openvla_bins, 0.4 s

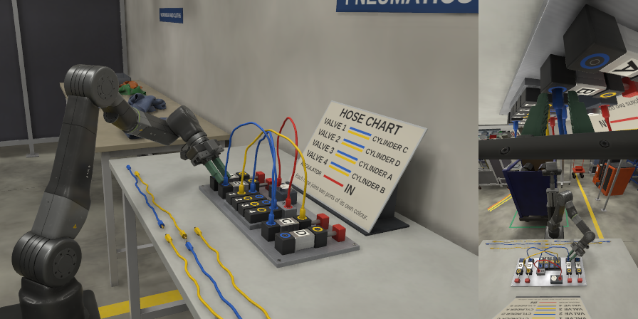R -49 54 1432, 57 80 -20, 59 -24 77, 24. Base. Camera 551, 2 -95 -30

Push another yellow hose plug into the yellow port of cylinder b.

116 116 131 142 130 140 55 128 128 128
